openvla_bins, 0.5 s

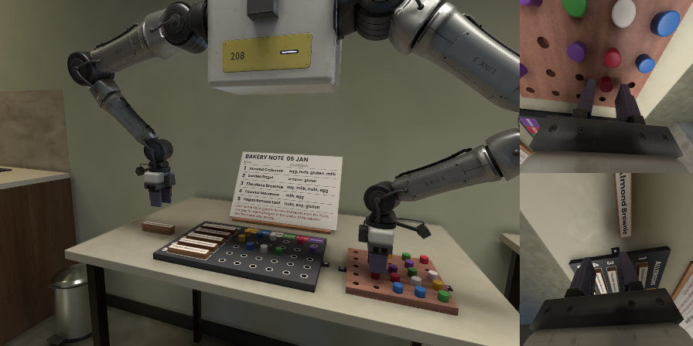R -335 95 931, -2 99 16, 32 -15 94, 39. L 295 229 693, -2 99 16, -33 15 -93, 34. Camera 372, 2 -99 -16

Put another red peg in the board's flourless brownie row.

128 128 128 128 128 128 107 128 144 131 128 128 128 36
